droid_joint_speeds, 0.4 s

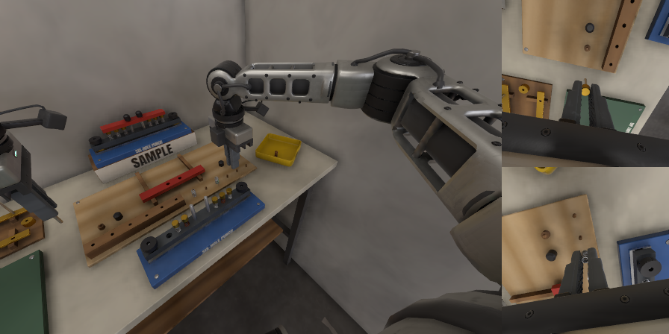R joints 94 29 -96 83 -86 86 -56, 507 -130 47, 0 0 -100, -94 -33 0, 9. L joints 120 48 -118 105 -72 81 -20, 434 222 109, 0 0 -100, -94 -33 0, 11. Torso joints 313. Base. Camera 118 -31 385, 70 -27 -67, -36 -93 0

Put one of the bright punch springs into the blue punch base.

[0.17, -0.26, 0.06, 0.31, 0.15, 0.09, 0.56, 1.00, 0.00, 0.00, 0.00, 0.00, 0.00, 0.00, 0.00, 1.00, -0.002, 0.000, 0.000, 0.000]
